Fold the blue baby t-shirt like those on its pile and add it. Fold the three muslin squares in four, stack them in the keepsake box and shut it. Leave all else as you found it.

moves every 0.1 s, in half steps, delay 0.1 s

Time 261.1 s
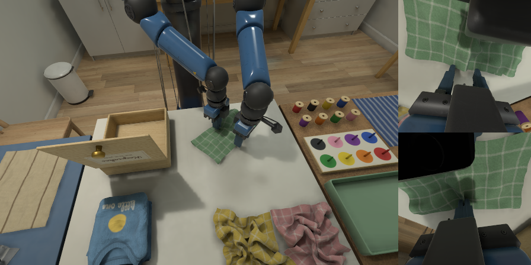C554 R514650368504600496434500425002e455555414 L536647348496600504565500576044e538557419

hold
L515500506498500497500
L530504513495500494500
L532506516492500493500
L527506515492500493500
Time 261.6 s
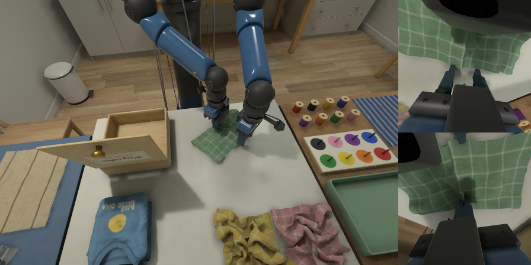C554 R514650368504600496434500425002e455555414 L540648350499600501565500576044e539558422

L513508510
L501510504
L494510505
L490506507
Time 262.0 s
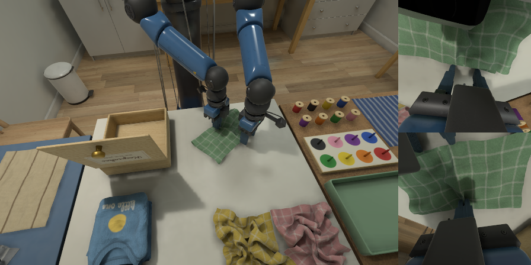C554 R514650368504600496434500425002e455555414 L542649352501600499565500576044e539558426

L493508508
L498508504
hold
L502506503
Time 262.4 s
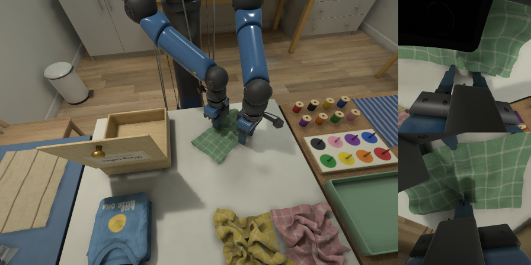C554 R514650368504600496434500425002e455555414 L541651353501600498566501576044e539558426

L506506505
L510506510
L514504512
L519504515
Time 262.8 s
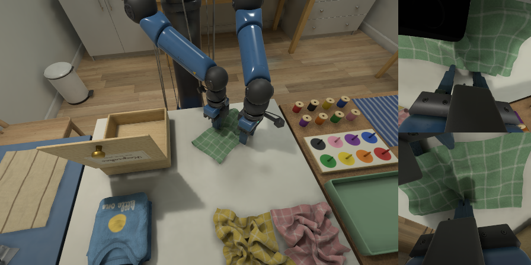C554 R514650368504600496434500425002e455555414 L542651353501600498565501576044e539559427

L521504517
L519504515
L517504512
L514504509
